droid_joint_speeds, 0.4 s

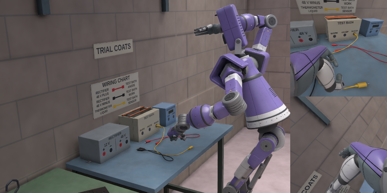R joints 35 142 46 135 -97 56 -1, 389 -89 681, 77 61 -16, 61 -79 -6, 96, tips 15 -12 123, 21 106 124, 4 106 125, -13 107 122. L joints -39 58 34 109 112 -37 -21, 292 372 80, -3 -54 -84, -100 2 2, 13, tips 17 -27 106, 17 -67 108, 6 -44 75, -10 -40 66. Torso joints 467. Base. Camera -605 1983 784, 56 -80 -23, -83 -56 -5

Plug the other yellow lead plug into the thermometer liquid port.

[0.00, 0.00, 0.00, 0.00, 0.00, 0.00, 0.00, 0.00, 0.000, 0.000, 0.000, 0.000, 0.000, 0.000, 0.000, 0.000, 0.000, 0.000, 0.000, 0.000, -0.01, -0.06, 0.10, -0.15, 0.09, -0.30, -0.54, 0.87, 0.000, 0.000, 0.000, 0.000, 0.000, 0.000, 0.000, 0.000, 0.000, 0.000, 0.000, 0.000, 0.000, 0.000, 0.000, 0.000]
